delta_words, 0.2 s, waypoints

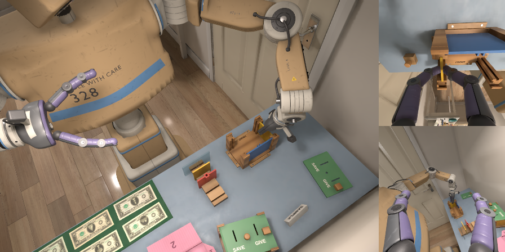R -229 421 303, 92 14 36, 28 40 -87, 126, tips 0 -74 146, 0 74 147. L 190 893 498, -16 95 26, -85 1 -52, 0, tips 0 8 146, 0 -8 146. Base. Camera 1770, -10 86 51, 99 11 0

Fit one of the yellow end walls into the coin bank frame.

R right 0 L down 1 tipaway 0t500501500i500499500 B500500500
